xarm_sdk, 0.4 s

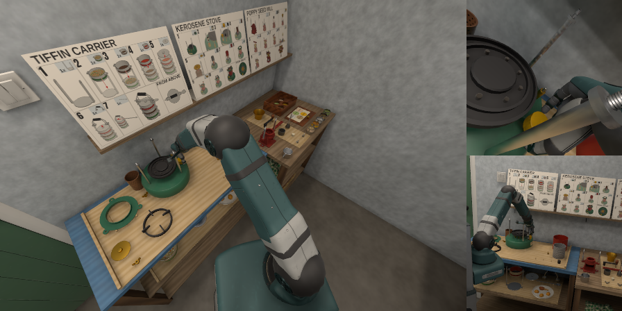R 620 347 104, 1 0 -100, 86 52 1, 30, tips 15 16 124, 15 78 125, 6 43 74. Base. Camera 18 161 773, 65 -10 -75, -15 -99 0
arm.set_servo_cartesian([619.7, 347.3, 103.8, 179.5, 0.4, 121.1])
arm.set_gripper_position(262)
arm.move_thumb(14.8, 15.8, 124.1)
arm.move_index(14.8, 77.7, 125.4)
arm.move_middle(6.5, 43.2, 74.4)
base.move(0.0, 0.0, 0.0)

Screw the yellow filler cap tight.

arm.set_servo_cartesian([619.3, 348.4, 103.1, 180.1, 3.0, 124.7])
arm.set_gripper_position(250)
arm.move_thumb(14.9, 18.3, 124.1)
arm.move_index(14.8, 75.2, 125.4)
arm.move_middle(6.5, 43.2, 74.6)
